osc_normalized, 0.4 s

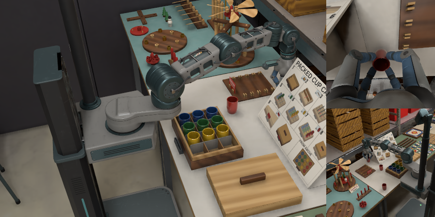R 782 68 77, 9 -5 -99, 78 63 4, 42, tips 0 -30 158, 34 0 157, 0 31 158, -30 0 158. Base. Camera -5 -1197 1142, 14 77 -63, 97 -24 -7

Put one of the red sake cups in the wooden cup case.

[-0.130, 0.098, 0.436, 0.095, 0.007, 0.014, 0.68, 0.000, 0.038, -0.013, -0.061, 0.000, -0.019, 0.000, -0.063, -0.024, 0.058, 0.000, -0.022, 0.000, 0.000, 0.000]
